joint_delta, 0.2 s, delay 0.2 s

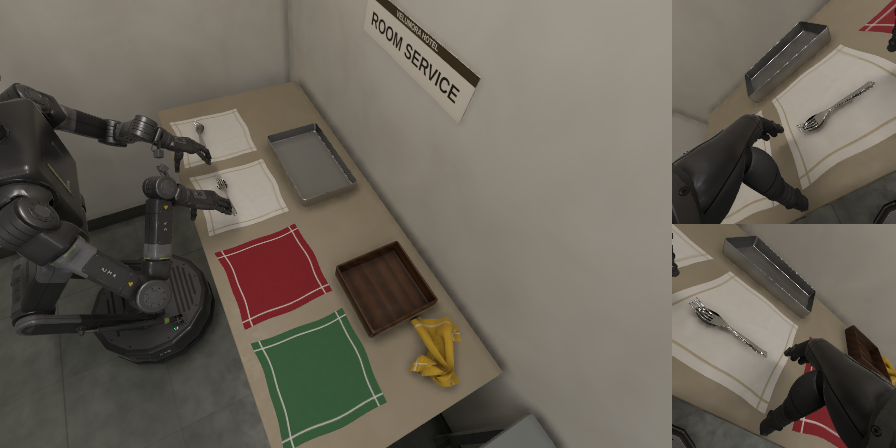R joints 29 26 -41 130 13 -104 50, 399 -118 892, 0 0 -100, 100 -1 0, 96, tips 15 -12 123, 21 106 124, 4 106 125, -13 107 122, -28 104 102. L joints 29 27 -41 130 13 -104 49, 399 120 892, 0 0 -100, -100 0 0, 96, tips 15 12 123, 21 -104 125, 4 -106 125, -13 -106 121, -28 -105 102. Torso joints 307. Base. Camera 403 -901 1875, 31 47 -82, 89 -45 8

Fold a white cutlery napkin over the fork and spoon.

R496501498497496507500482t500515501i500485501m500487500r500486500l500491505 L496501498496497507500477t500481501i500512500m500514500r500515500l500509505 B500500500
